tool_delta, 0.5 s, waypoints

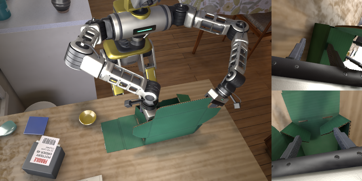R 96 862 481, 0 100 0, -34 0 94, 85. L 358 868 524, -52 77 -37, -75 -62 -24, 56. Base. Camera 952, 5 81 59, 100 -6 0

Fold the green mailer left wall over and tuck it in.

R501501511500500499501 L494537533538511510499 B500500500
